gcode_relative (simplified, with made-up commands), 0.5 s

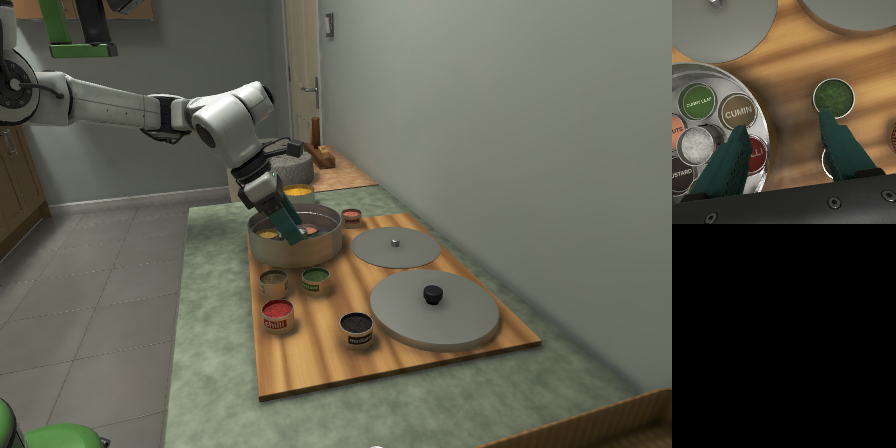R 761 -2 112, 47 -4 -88, -8 -100 0, 65. Base. Camera 708 -684 429, 18 89 -41, 98 -20 -2

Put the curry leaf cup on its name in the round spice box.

G91 G1 X23.0 Y-55.3 Z-14.2 A-0.9 B-12.9 C-3.3 S65.0
